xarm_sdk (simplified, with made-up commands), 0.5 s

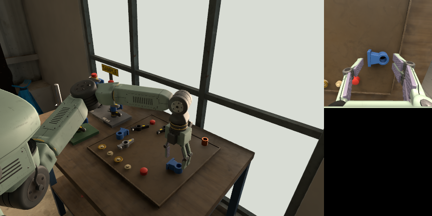R 612 -314 884, 0 0 -100, -28 -96 0, 75. Base. Camera 0 -486 1443, 82 32 -47, 37 -93 2
arm.set_servo_cartesian([612.0, -314.4, 884.2, -179.8, -0.2, -16.2])
arm.set_gripper_position(532)
base.move(0.0, 0.0, 0.0)

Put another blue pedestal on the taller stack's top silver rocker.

arm.set_servo_cartesian([612.0, -314.5, 852.1, -179.8, -0.2, -16.2])
base.move(0.2, 0.1, 0.0)
